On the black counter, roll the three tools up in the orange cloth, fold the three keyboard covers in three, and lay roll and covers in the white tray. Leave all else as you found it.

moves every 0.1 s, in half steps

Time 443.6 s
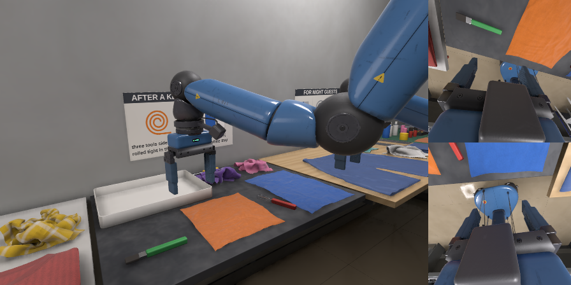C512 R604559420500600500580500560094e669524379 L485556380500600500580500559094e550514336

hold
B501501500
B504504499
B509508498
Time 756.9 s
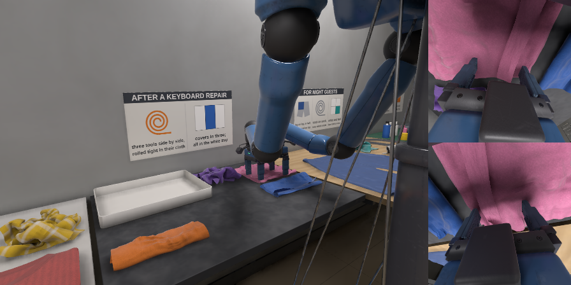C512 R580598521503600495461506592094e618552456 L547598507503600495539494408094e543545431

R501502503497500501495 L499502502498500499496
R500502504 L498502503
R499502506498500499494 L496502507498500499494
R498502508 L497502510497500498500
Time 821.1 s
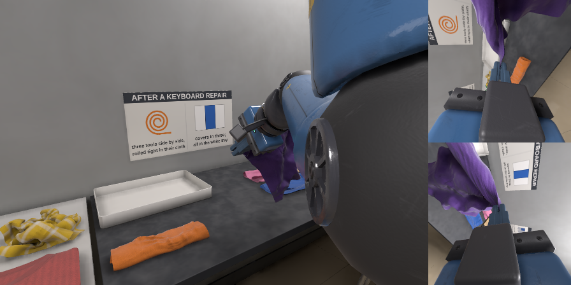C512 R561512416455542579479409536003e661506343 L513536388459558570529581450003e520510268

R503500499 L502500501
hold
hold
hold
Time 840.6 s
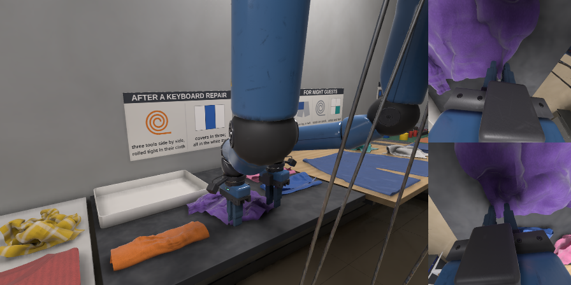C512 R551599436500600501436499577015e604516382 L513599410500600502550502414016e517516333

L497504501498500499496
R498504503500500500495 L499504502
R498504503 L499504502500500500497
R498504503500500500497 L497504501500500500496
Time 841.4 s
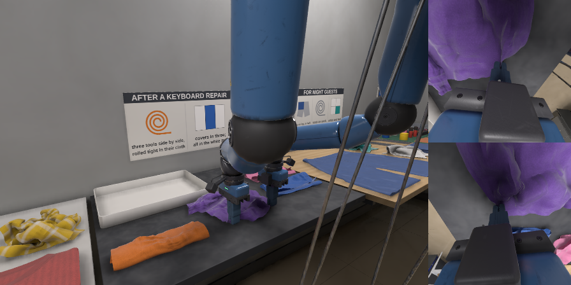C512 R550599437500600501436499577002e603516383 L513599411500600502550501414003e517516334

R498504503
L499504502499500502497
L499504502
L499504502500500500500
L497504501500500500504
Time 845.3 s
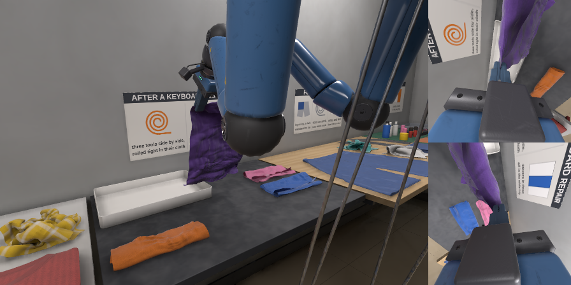C512 R531506462469577556462436566001e594514390 L488512437468577556539564434003e515515341

hold
hold
hold
L499502497
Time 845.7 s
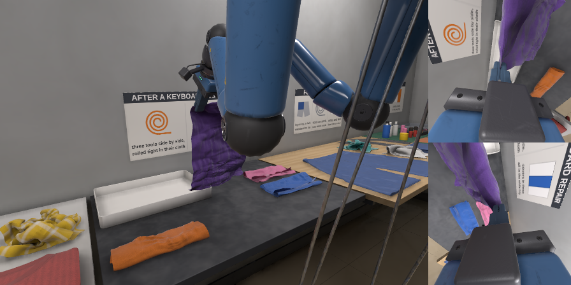C512 R531506462469577556462436567001e594514390 L488512437468577556539564434003e515515340

hold
L500498500
hold
hold
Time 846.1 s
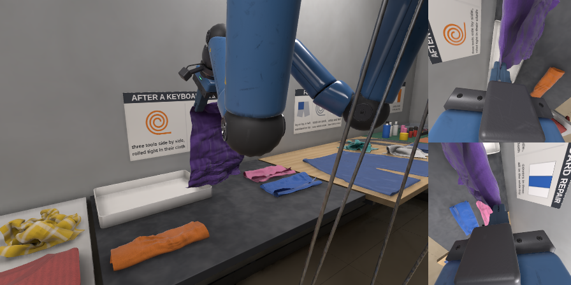C512 R531506462469577556462436567001e594514390 L487512436468577556539564434003e515515340

hold
hold
hold
hold
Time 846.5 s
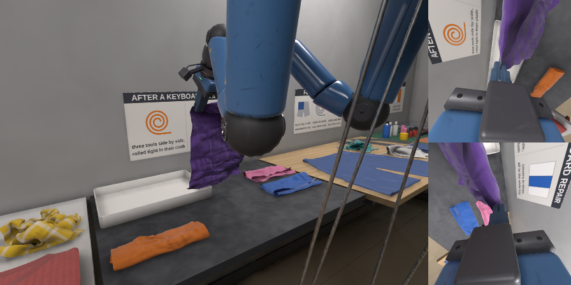C512 R531506462469577556462436567001e594514390 L488512436468577556539564434003e515515340

hold
hold
hold
hold
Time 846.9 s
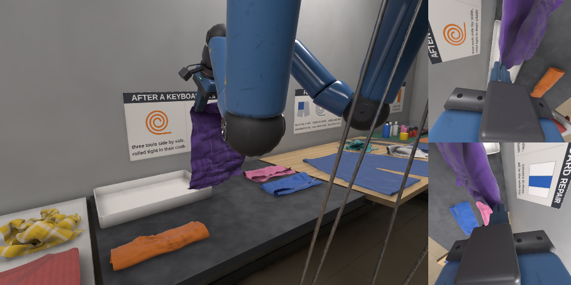C512 R531506462469577556462436567001e594514390 L488512436468577556539564434003e515515340

hold
hold
hold
hold
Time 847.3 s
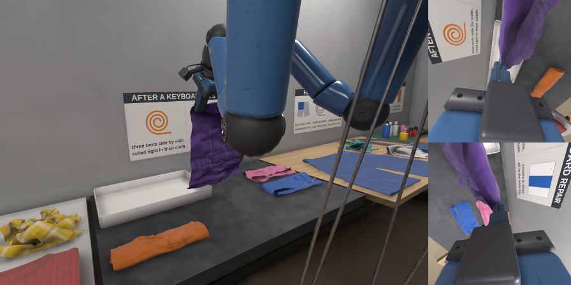C512 R531506462469577556462436567001e594514390 L488512436468577556539564434003e515515340

hold
hold
hold
hold
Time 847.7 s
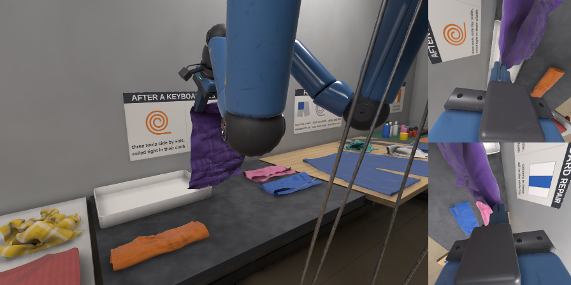C512 R531506462469577556462436567001e594514390 L488512436468577556539564434003e515515340

hold
hold
hold
hold
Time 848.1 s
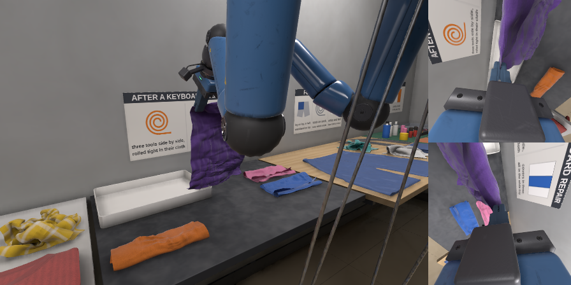C512 R531506462469577556462436567001e594514390 L488512436468577556539564434003e515515340

hold
hold
hold
hold
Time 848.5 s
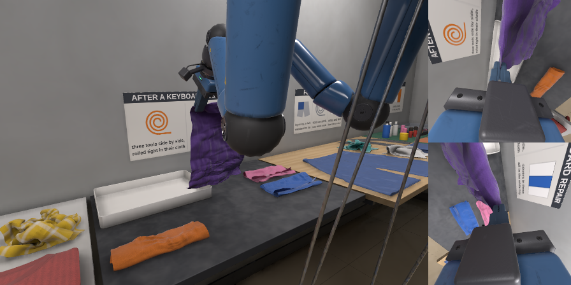C512 R531506462469577556462436567001e594514390 L488512436468577556539564434003e515515340

hold
hold
hold
hold
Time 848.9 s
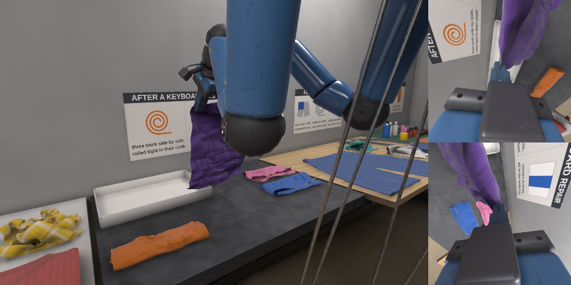C512 R531506462469577556462436567001e594514390 L488512436468577556539564434003e515515340

hold
R500504500 L500508500
R499512502 L501516503
R498522503498500499500 L500528504498500499500
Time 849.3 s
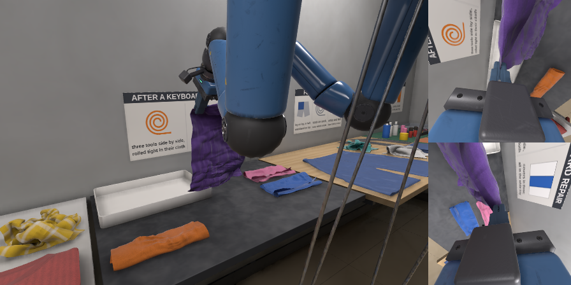C512 R531507462469577556462436567001e594514389 L488514437468577556539564434003e515515339

R499528506 L499540506
R499538506497500498500 L500550507498500499500
R500544504497500498500 L501556505497500498500
R504546498495500497500 L505556499495500497500
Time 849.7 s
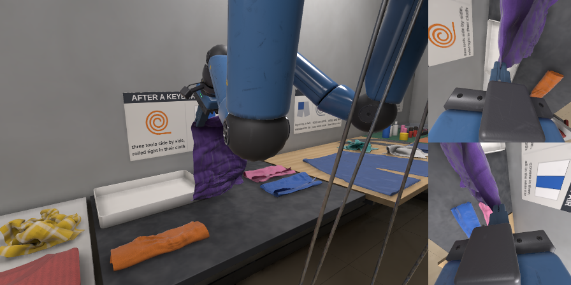C512 R530516463470579554461439568001e596515388 L488526438469579553540562432003e515515336

R509546489493500496500 L508556491493500496500
R512548479491500495500 L513554482491500495500
R516548472490500497500 L515552474492500493500
R519550467490500494500 L517550471490500494500
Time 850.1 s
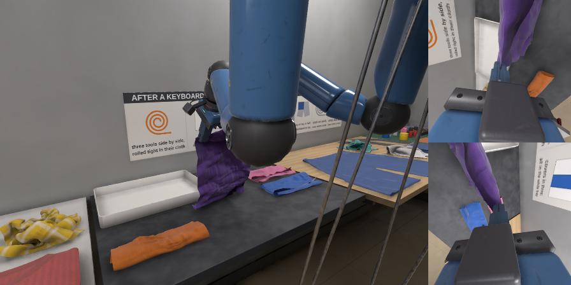C512 R533526459472583549459444572001e601516384 L490537435472583549542556429003e516516332

R521548464490500494500 L519546467490500494500
R522546462490500494500 L520544465490500494500
R523544460490500494500 L521544464490500494500
R523542460490500494500 L522544462490500494500
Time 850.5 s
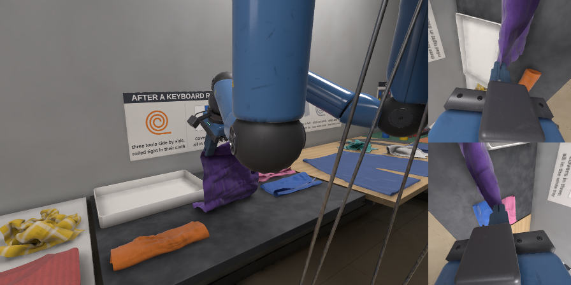C512 R538538450477588541456453576001e607517378 L495548426476588541544548424003e517517326

R523542460490500494500 L522542462490500494500
R523542460490500494500 L522542462490500494500
R524542459490500494500 L522542462490500494500
R522542458490500494500 L522542462490500494500
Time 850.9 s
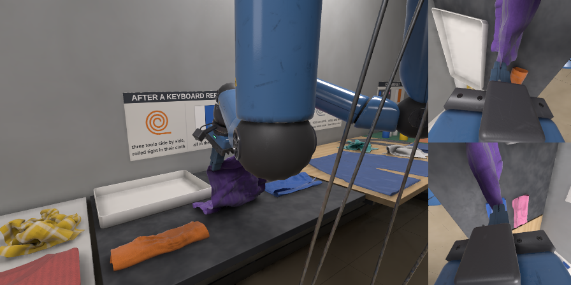C512 R543547441481592534454461580001e613517373 L500558418480592534546540421003e518517320

R523544460490500494500 L521540464490500494500
R523542460490500494500 L521540464490502494500
R524542459490500494500 L523540465490502494500
R524542459491500495500 L522540462490500494500
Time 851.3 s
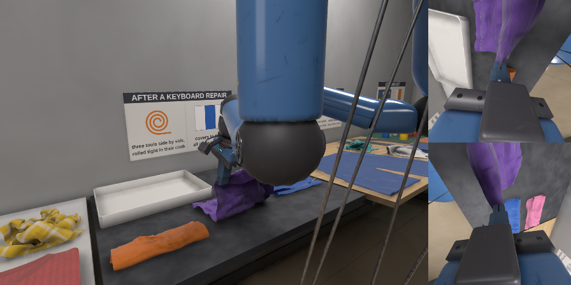C512 R549557432485595527453469582001e619516369 L505567410484595527547531418003e518517315

R524540459490500497500 L522540462491500495500
R524540459489500496500 L521540464491500495500
R524542459490500494500 L522540462490500494500
R523542460491500495500 L521538464492500493500
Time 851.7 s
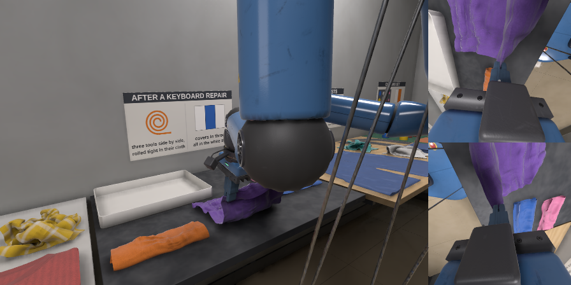C512 R554566422489597520452477584001e625515365 L510576401488597520549523416003e518516310

R523540460491500495500 L521536464492500493500
R524540459491500495500 L520534465491500495500
R522540458491500495500 L519534467491500495500
R524540459491500495500 L519534467491500495500
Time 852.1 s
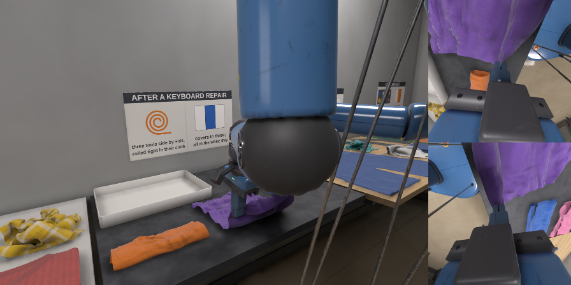C512 R559576413493599514451484586001e630514363 L514584394492599514550516415003e517516306

R524538459493500496500 L519530467493500496500
R525540457493500496500 L519528467493500496500
R524540459492500498500 L519526467493500496500
R524538459492500498500 L519522467493500496500
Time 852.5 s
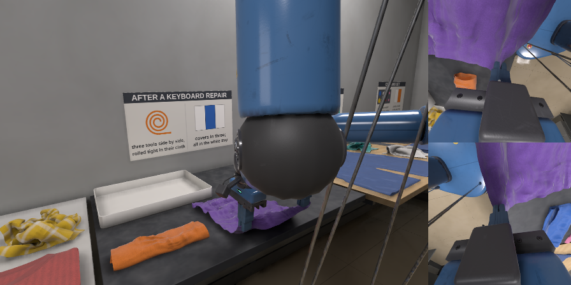C512 R565585404495600509451490586001e636512361 L518590386495599509550510414003e517515303

R524536459493500496500 L519516467493500496500
R522534462495500497500 L516512472495500497500
R518528469497500498500 L514510476495500497500
R512520479497500498500 L510508483
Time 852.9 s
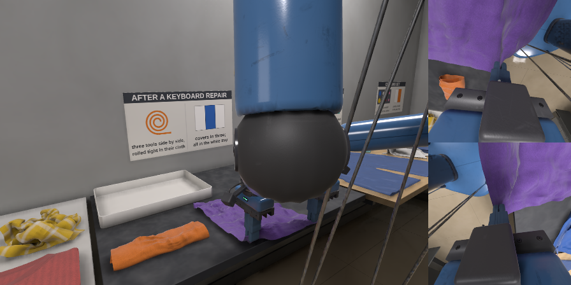C512 R569592396498600505450494587001e640511362 L522593380497600505550506414003e515515301

R508512486 L506504490
R504506493 L503502495
hold
hold
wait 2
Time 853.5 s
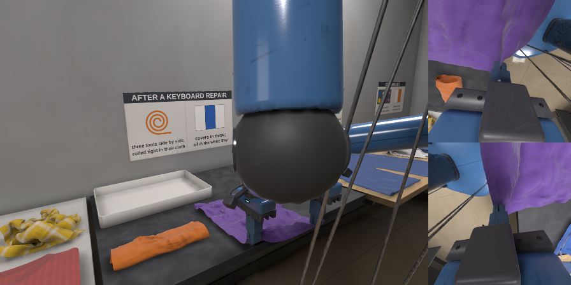C512 R570593395498600505451495587001e641510362 L522594379497600505550506414003e515514300

R499492502498500499500 L500496500498500499500
R499484502497500498500 L500490500495500497500
R496474502493500496500 L499484502491500495500
R495466509490500494500 L498480503490500494500
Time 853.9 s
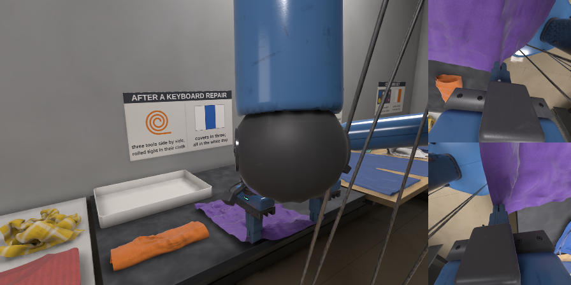C512 R569589395499600502450498587001e640511361 L522592379500600501550501414003e516515301

R492464514486500492500 L495480504488500493500
R489468519484500491500 L494482506486500492500
R486472524485500489500 L493484512484500491500
R484476528484500488500 L492486514483500490500
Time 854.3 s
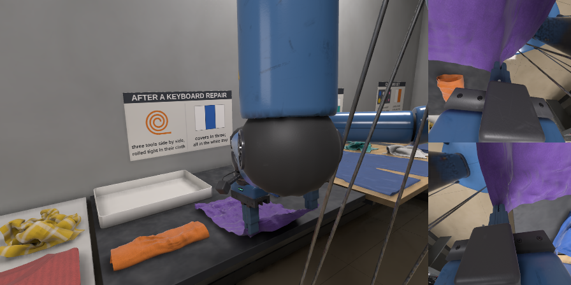C512 R567582399505599491451511586001e631514362 L521588381506599491550490414003e517516307

R482482531483500490500 L491490516483500490500
R481486533483500490500 L490492517482500492500
R481490533483500490500 L490494517482500492500
R480494535483500490500 L490496517483500490500
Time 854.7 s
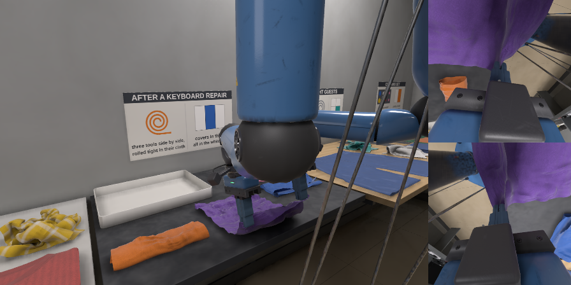C512 R563579406512597479452524584001e617516370 L519586384512597480549477416003e518517319

R480498535483500490500 L490500517483500490500
R480502535483500490500 L490500517483500490500
R483508534484500491500 L490502517483500490500
R481512533484500491500 L490504517483500490500
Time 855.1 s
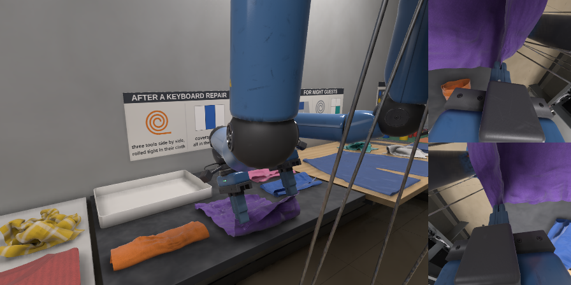C512 R559580414520591465455540579001e605516381 L517586388521592465546460421003e516516331

R482514531484500488500 L491506516484500491500
R482514531484500488500 L491508516484500491500
R483518529484500491500 L491510516484500491500
R483522529486500492500 L491512516484500491500
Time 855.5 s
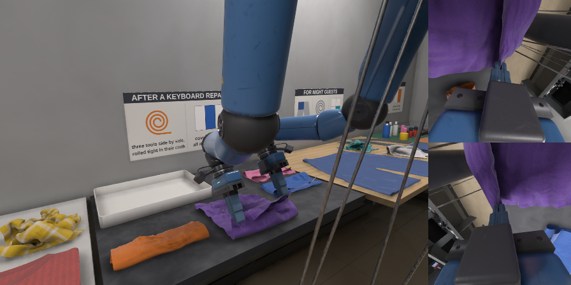C512 R555583421527584453458554573001e593513393 L515588392527585454543447427003e513514344

R484526528486500492500 L491514516486500492500
R488528525488500493500 L492514514486500492500
R490528522490500494500 L493514512488500493500
R490526517491500495500 L494514510491500495500
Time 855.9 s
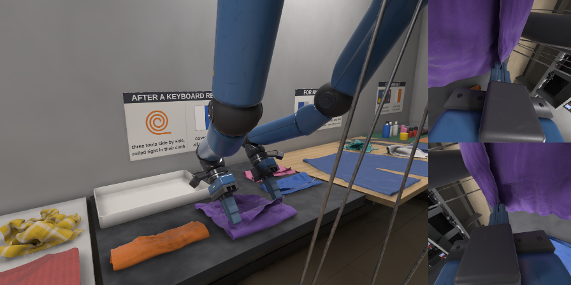C512 R551589427532577445462564567001e580505408 L513591395532577445539436433003e509508358

R492522514493500496500 L496512507495500497500
R496516507495500497500 L498508503497500498500
L499504502497500498500
hold
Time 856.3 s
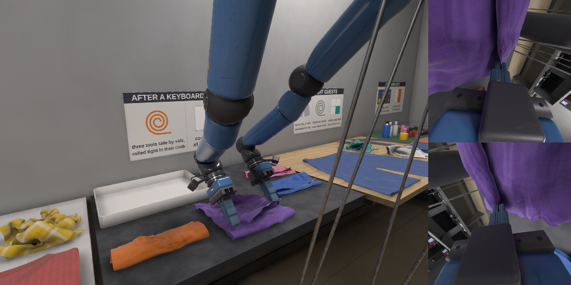C512 R550593429533574442463567565001e569493421 L512593396534574442537433436003e507504366

hold
R504498498
Re497494505
hold
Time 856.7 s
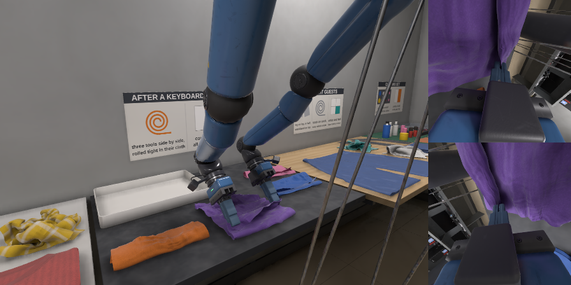C512 R551593429533574442463567565001e569493421 L512593396534574442537433436003e507503367

hold
hold
hold
hold
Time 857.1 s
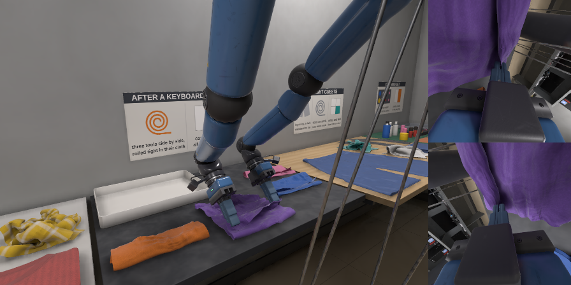C512 R550593429534574442463567565001e569492421 L512593396534574442537433436003e507503367

L501498498
hold
hold
R500500500500500500526 L500498500500500500524
Re505508496
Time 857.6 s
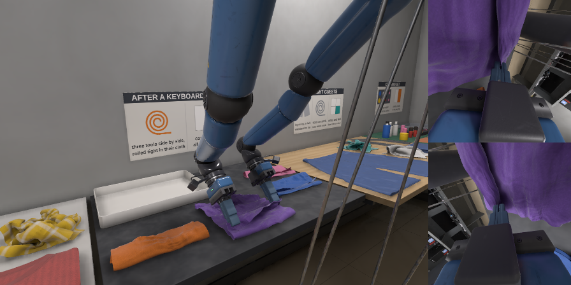C512 R550593429534574442463567565001e569492421 L512593396534574442537433436003e507504366

L501498498
R502498497 L502496497502500501500
R503496495502500501500 L502494497
R504494493 L502494497502500501500
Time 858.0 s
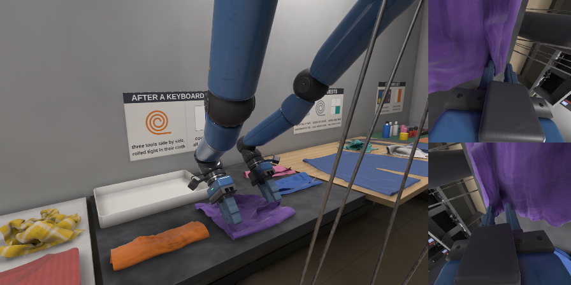C512 R550593429533575443463566565027e573498417 L513592396534575443538434435027e508505363

R503494495502500501500 L502494497502500501500
R502494497503500502500 L501494498503500502500
R502494497503500502500 L500494500503500502500
R500492500505500503500 L499492502505500503500
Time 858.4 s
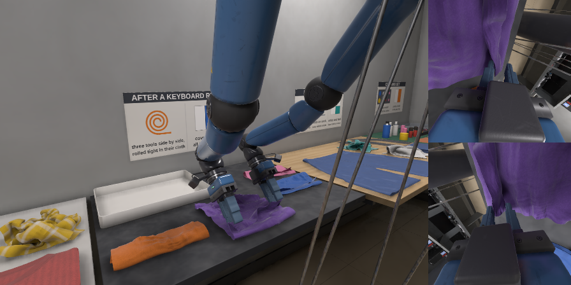C512 R551591428532576444462564566027e578503411 L513591395533577445538436434027e509507360

R496490507507500504500 L495490509509500505500
R493488512510500506500 L492488514510500506500
R490486517514500508500 L490486517514500508500
R491484516517500510500 L492486514517500510500
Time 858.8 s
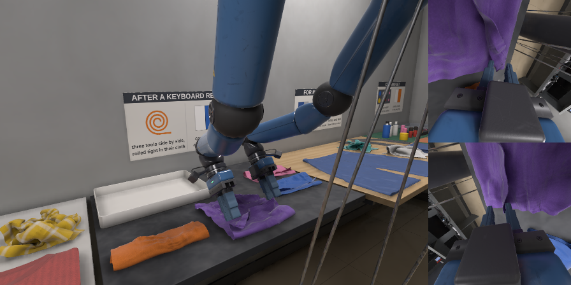C512 R550589430529582451459557571027e582507406 L511589398529583451541444429027e510510355

R491484511519500511494 L494484510519500511494
R495484504522500513500 L499484506522500513500
R499484502526500515500 L501484503524500514500
R502484501526500515500 L502482501526500515500
